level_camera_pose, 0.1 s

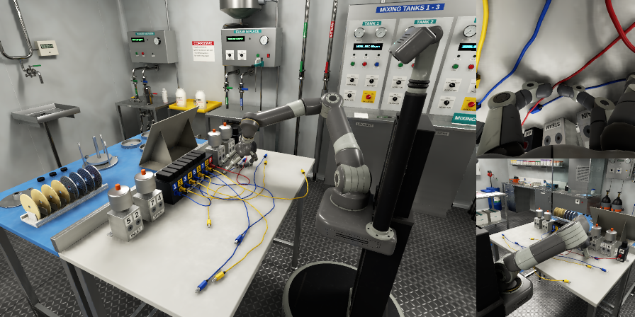R 16 663 1305, -13 97 20, -91 -4 -41, 7, tips 0 -18 158, 30 125 157, 0 13 160, -30 125 157. Base. Camera 668, -1 42 91, 100 2 0
R504666576487597520409496459007t500500500i500500500m500500500r500500500 B500500500

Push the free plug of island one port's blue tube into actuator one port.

R504666576486597520409496459000t500504500m500495500
